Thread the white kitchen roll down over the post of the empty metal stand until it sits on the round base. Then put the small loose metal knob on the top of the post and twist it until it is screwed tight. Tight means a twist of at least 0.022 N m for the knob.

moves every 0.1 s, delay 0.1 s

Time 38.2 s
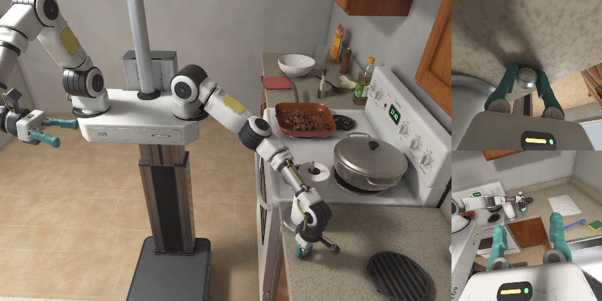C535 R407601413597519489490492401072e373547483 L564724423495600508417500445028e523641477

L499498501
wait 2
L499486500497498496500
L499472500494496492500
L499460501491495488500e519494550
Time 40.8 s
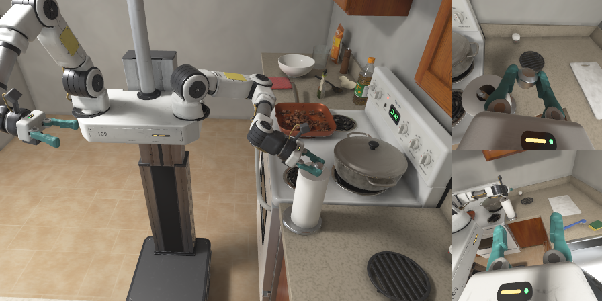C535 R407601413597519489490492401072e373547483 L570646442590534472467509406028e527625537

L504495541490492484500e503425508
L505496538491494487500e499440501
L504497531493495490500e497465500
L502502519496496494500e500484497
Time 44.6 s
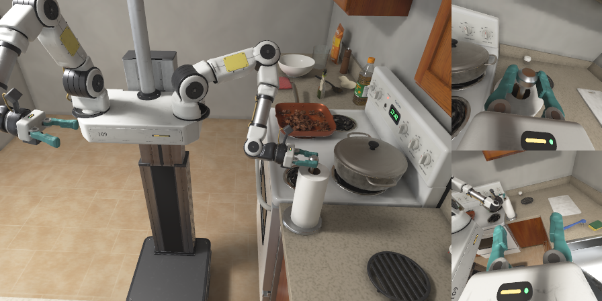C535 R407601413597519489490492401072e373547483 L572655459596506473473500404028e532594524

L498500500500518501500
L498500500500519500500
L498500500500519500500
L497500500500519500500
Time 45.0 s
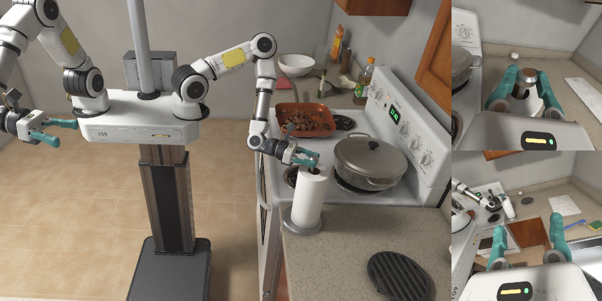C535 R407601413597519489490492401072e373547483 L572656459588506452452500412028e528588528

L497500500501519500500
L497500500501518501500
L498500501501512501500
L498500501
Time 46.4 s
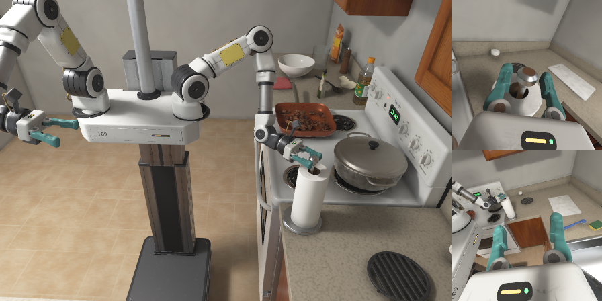C535 R407601413597519489490492401072e373547483 L572656459574507433433500426045e525583531

L499499501506489508500
L499500501508486511500
L499500501509486512500
L499500501508486513500
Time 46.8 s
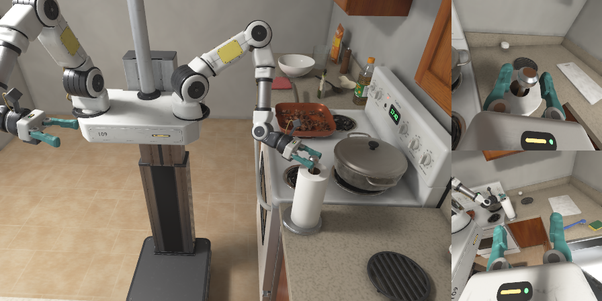C535 R407601413597519489490492401072e373547483 L572656459582524448447500416045e524577526

L499500502507485513500
L499500502507485513500
L499500502507486514500
L499500502506486514500
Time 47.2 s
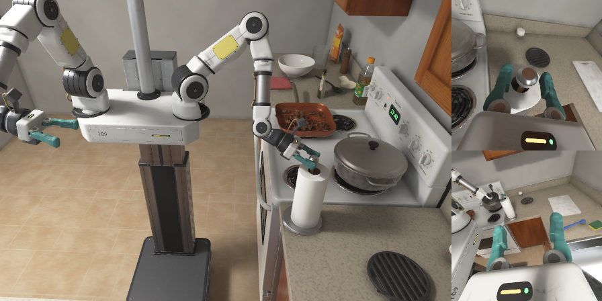C535 R407601413597519489490492401072e373547483 L572657459584543468464500407045e521569519

L499500502505486515500
L498500503504486515500
L498500502503487516500
L498500503503487516500
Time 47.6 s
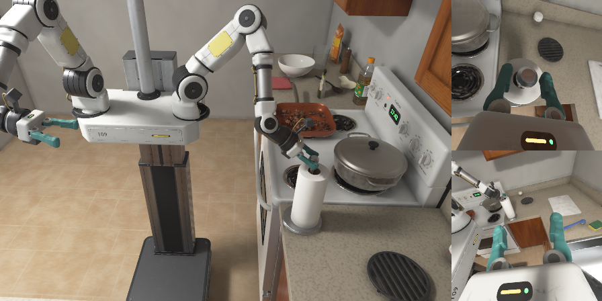C535 R407601413597519489490492401072e373547483 L572657460578562486482500402045e517563512

L498500502502487516500
L498500502502487517500
L498499502501487517500
L498499502500488517500
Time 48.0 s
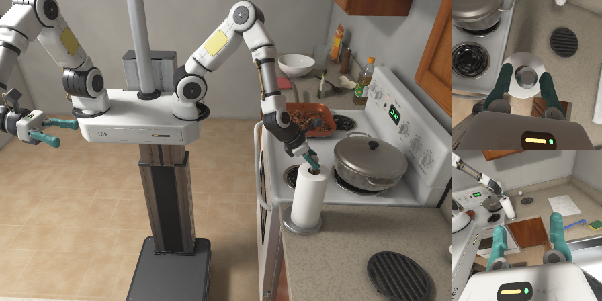C535 R407601413597519489490492401072e373547483 L572657460563578500499500400045e514559508

L498500502499489517500
L497500502498489518500e509508508
L497500502498489518500
L497500502497490518500
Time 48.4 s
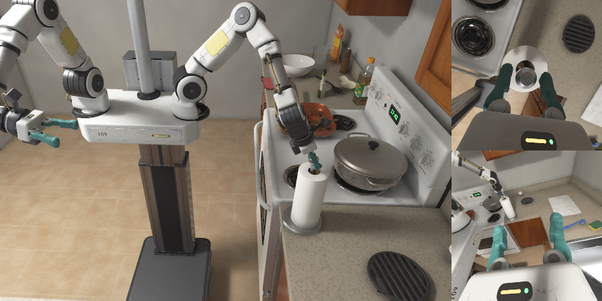C535 R407601413597519489490492401072e373547483 L571657460542591506515500401045e517562510

L497500502497491518500
L498499502496491518500
L498499501496492518500
L497500501495494519500
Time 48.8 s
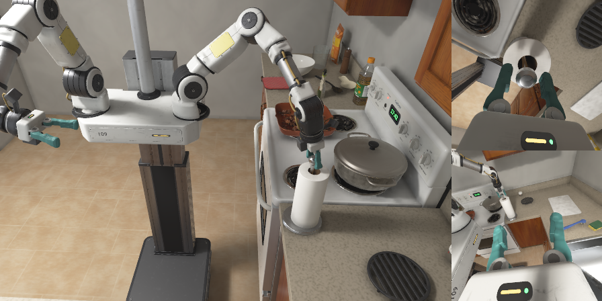C535 R407601413597519489490492401072e373547483 L571657460517598505527500404045e521568514

L497500501494492518500
L498499501495474511500
L499499501498454504500
L498498501500444500500
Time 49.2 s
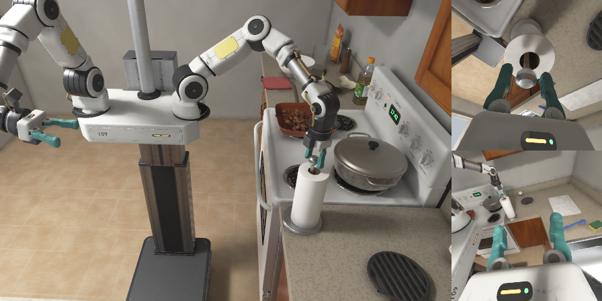C535 R408601413597519489490492401072e373547483 L570658460500600500558500419045e524572514

L498499501500445500500e496493491
L499499501500463500500
L500499501500485500500
hold
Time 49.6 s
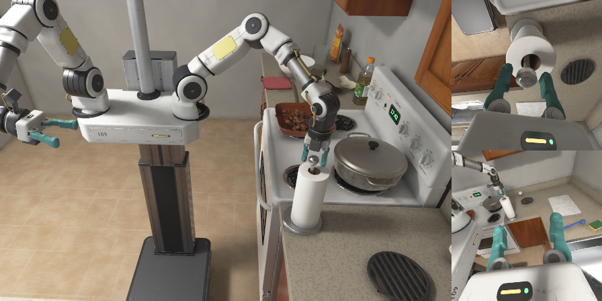C535 R407601413597519489490492401072e373547483 L570658460500600500591500460045e523570512

hold
hold
L497498500
L496498500
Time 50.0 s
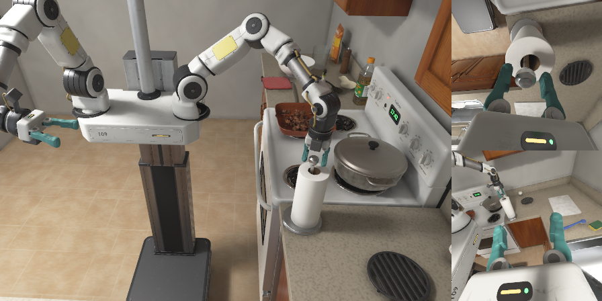C535 R407601413597519489490492401072e373547483 L570658460500600500591500459045e523569512

L497499500500500500460
L499499501500500500460
L499499501500500500460
hold
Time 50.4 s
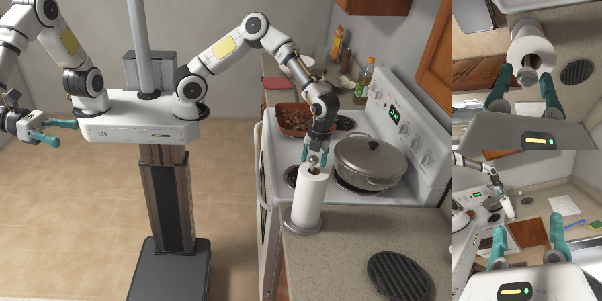C535 R407601413597519489490492401072e373547483 L570658460500600500591501459033e523569511

L499499501500500500467
hold
L498499501500512499500
L498499501500534499500
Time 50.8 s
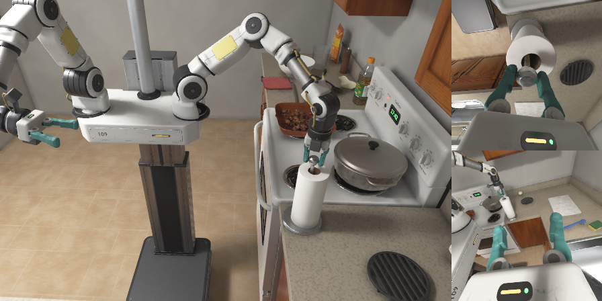C535 R407601413597519489490492401072e373547483 L570658460500600501586500449031e523569512

L499499501499550500500
L499499501499557500500
L499499501499558500500
L499499501500558500500e506513513
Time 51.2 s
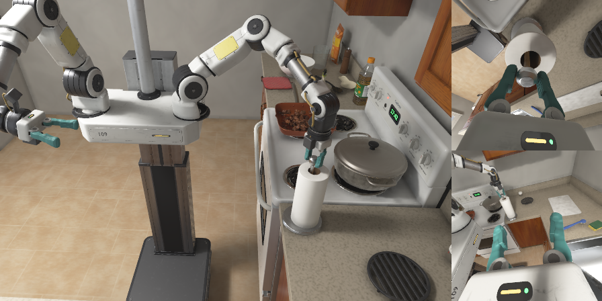C535 R407601413597519489490492401072e373547483 L570658460500600500534500406031e525573516

L499499501500558500500
L499499501499558500500
L499499501499558500500
L499499500499557500500
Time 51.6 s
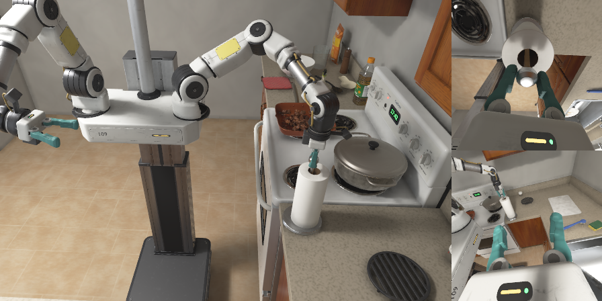C535 R407601413597519489490492401072e373547483 L570658460500600500456500410031e527578520

L499499500499557500500
L499499500499557500500
L498499500499558500500
L498499500500559500500
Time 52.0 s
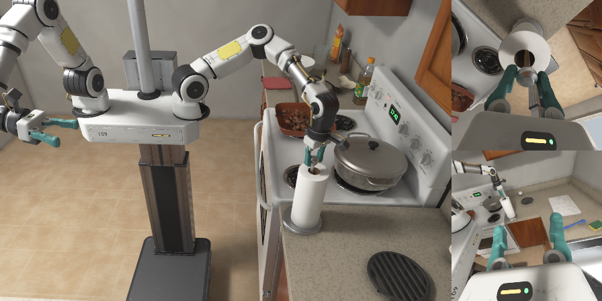C535 R407601413597519489490492401072e373547483 L570658460500600500405500469031e528582523

L498499500500558500500
L498499500500558501500
L498499500500558501500
L498499500500558500500
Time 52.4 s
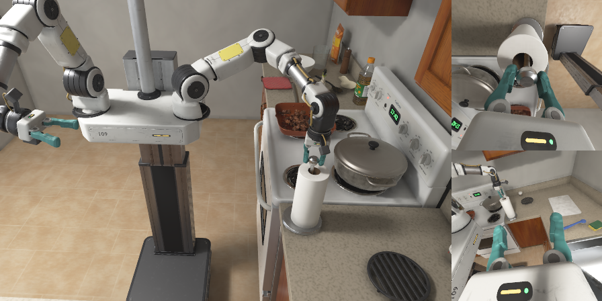C535 R407601413597519489490492401072e373547483 L570658460500600500413500548031e529586525

L498499500500557500500e503513505
L498499500500558501500
L498499500500558501500
L498499501500558500500
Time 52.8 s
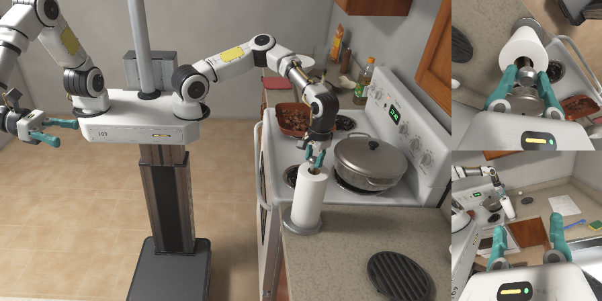C535 R407601413597519489490492401072e373547482 L570658460500600500474500596031e530591527

L498499501500559500500
L498499501500558500500
L498499501500546500500
L498499501500524500500
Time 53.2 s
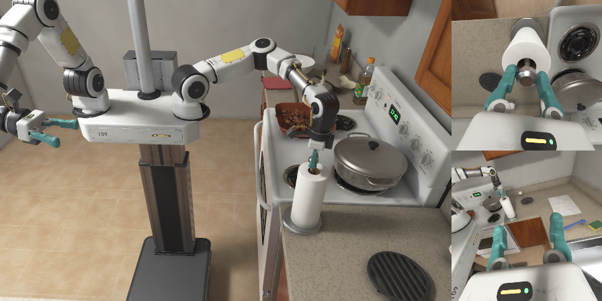C535 R407601413597519489490492401072e373547482 L570658460500600500551500586031e531594528

L498499501500508500500
hold
hold
L498499501500499500514
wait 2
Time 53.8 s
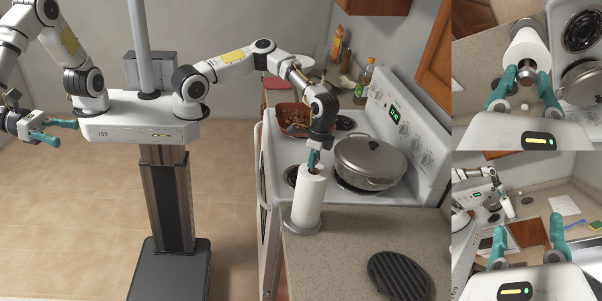C535 R407601413597519489490492401072e373547482 L570658460500600500554500584031e531594528

hold
hold
hold
L499499501500497500500
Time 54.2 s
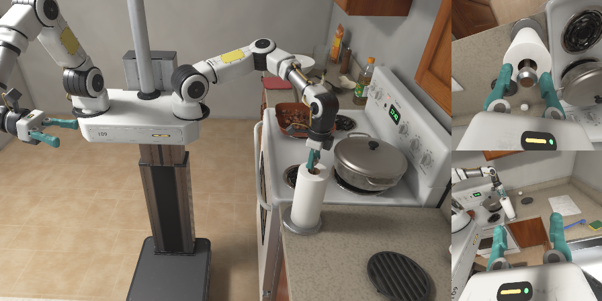C535 R407601413597519489490492401072e373547483 L570658460500600500553500585045e531594528

L499499501500479500500
L499499501500460500500
L499499501500448500500
L499498501500446500500e499494498
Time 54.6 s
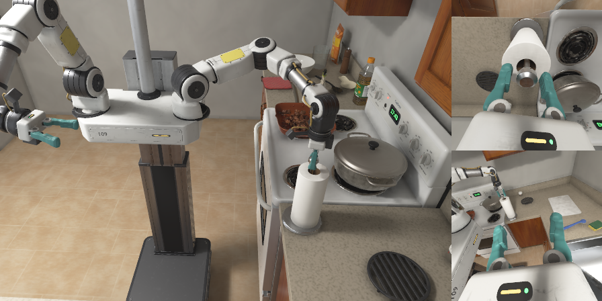C535 R407601413597519489490492401072e373547483 L570658460500600500501500600045e530592527

L499499501500445500500
L499499501500446500500
L499499501500446500500
L498499500500446500500
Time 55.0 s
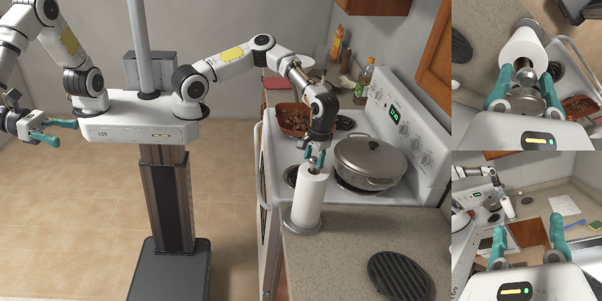C535 R407601413597519489490492401072e373547483 L570658460500600500439500579045e530589526

L499498501500446500500
L499498501500446500500e498493498
L499498501500446499500
L499499501500446500500
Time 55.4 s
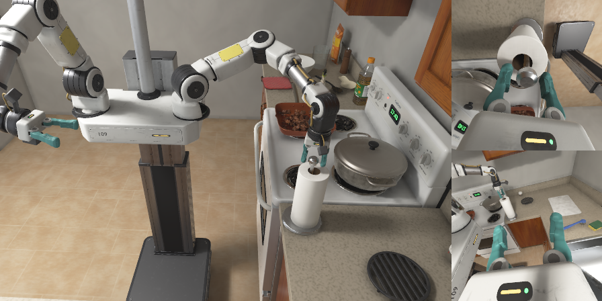C535 R407601413597519489490492401072e373547482 L570658460500600500401500516045e529586524

L499499501500447500500
L499499501500447500500
L499499501500446499500
L498499501500445500500
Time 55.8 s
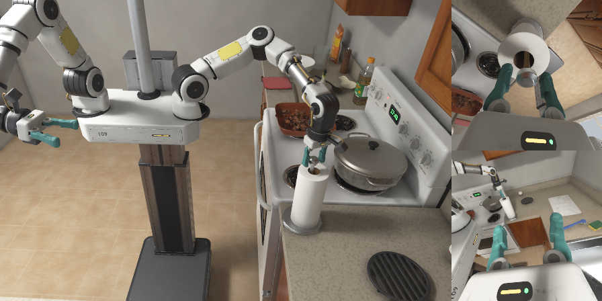C535 R407601413597519489490492401072e373547482 L570658460500600500422500437045e528581522

L498498501500446500500
L499498501500447500500
L499499501500446500500e497492493
L499499501500449500500
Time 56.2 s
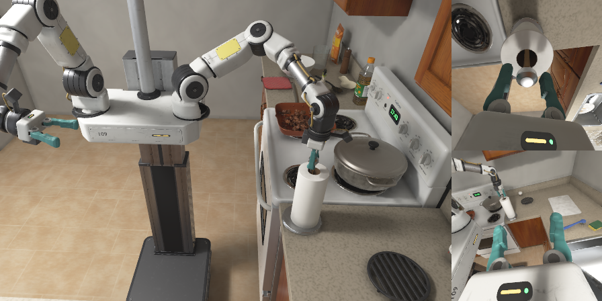C535 R407601413597519489490492401072e373547483 L570658460500600500477500403045e526577519

L499499501500467500500
hold
hold
L499498501500500500460
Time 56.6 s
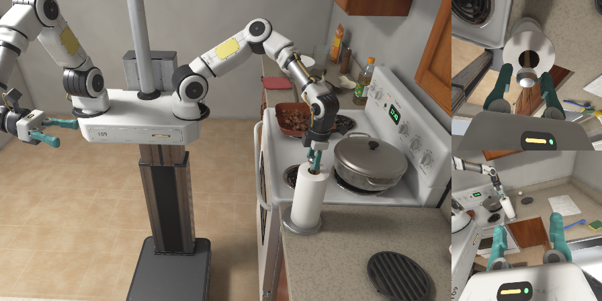C535 R407601413597519489490492401072e373547483 L570658460500600500507500400045e526576518

L499499501500500500460
L499499501500500499460
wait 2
L498499501500500500468
L498499501500503500500
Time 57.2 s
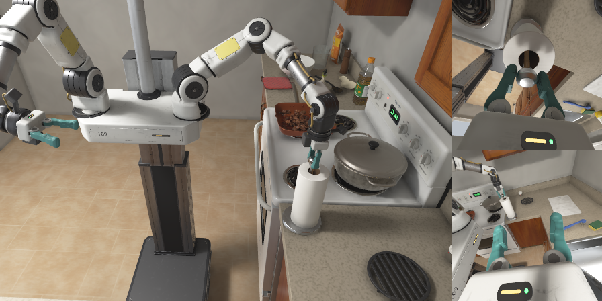C535 R407601413597519489490492401072e373547483 L570658460501600500507500400031e526575518

L498499501500521500500
L498499501500540500500
L498499501500552500500
L498499501500554500500
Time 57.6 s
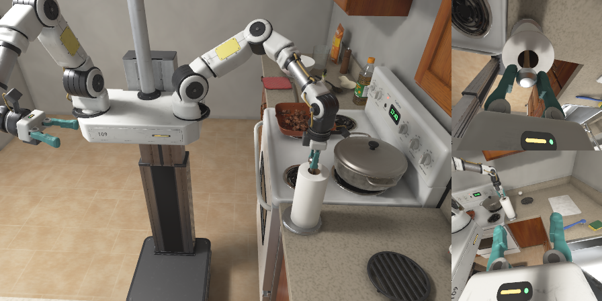C535 R407601413597519489490492401072e373547483 L570658460501600500471500404031e526578520

L499499501500554500500
L498499501500554500500
L498499501500554500500e505514508
L499499501500554500500
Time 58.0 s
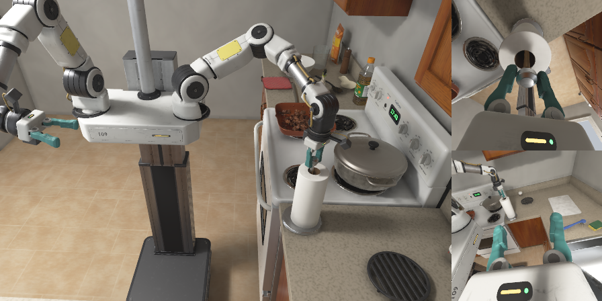C535 R407601413597519489490492401072e373547483 L570658460500600500409500459031e528582523

L499499501500554500500
L499499501500553500500
L499499501500553500500
L499499501500554500500
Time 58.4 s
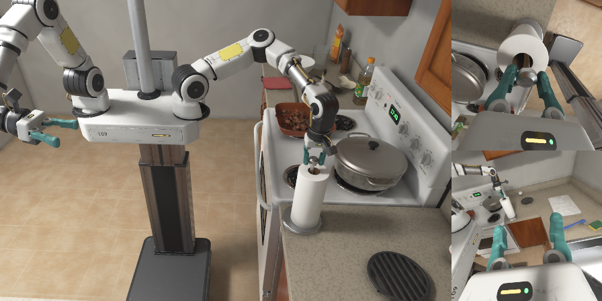C535 R407601413597519489490492401072e373547482 L570659460500600500403500523031e529586525

L499499501500554500500
L499499501500554500500
L499499501500554500500
L499499501500554500500
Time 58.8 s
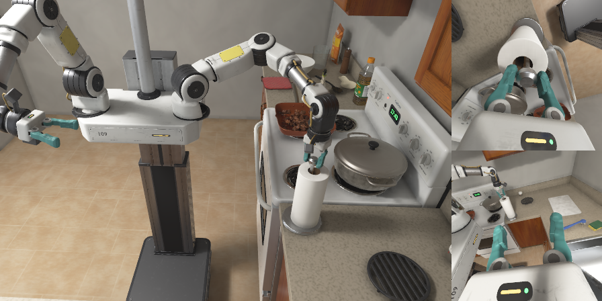C535 R407601413597519489490492401072e373547482 L570659460500600500453500588031e530590526

L499499501500554500500
L499499501500554500500
L499499501500554500500e502511503
L499499501500551500500
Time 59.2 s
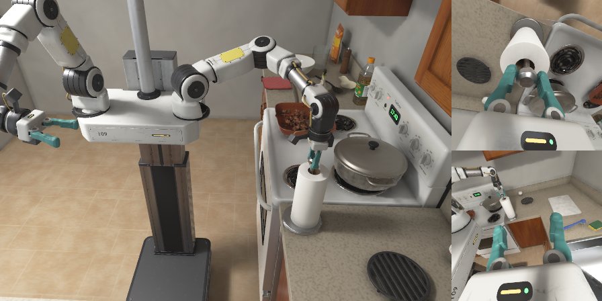C535 R407601413597519489490492401072e373547482 L570659460500600500517500599031e531593527

L499499501500534500500
hold
hold
hold
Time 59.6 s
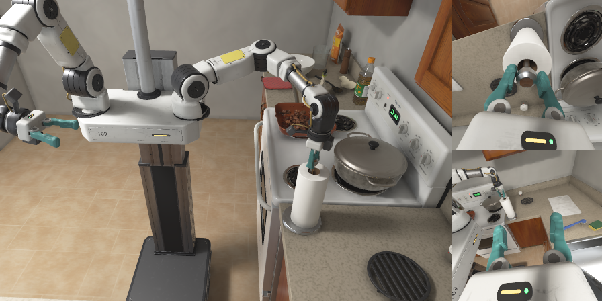C535 R407601413597519489490492401072e373547482 L570659460500600500553500585031e531595528

L499499501500500500514
hold
hold
hold
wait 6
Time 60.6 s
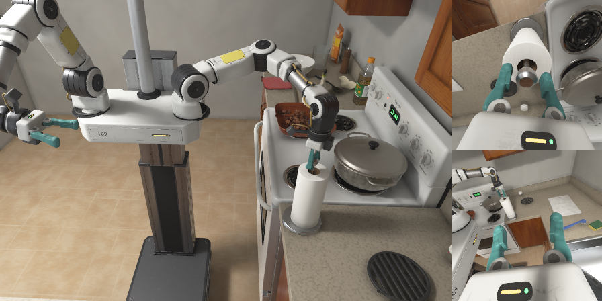C535 R407601413597519489490492401072e373547482 L570659460500600500553500585045e531595528

L498499501500489500500
L498499501500469500500
L499499500500453500500
L499498500500446500500
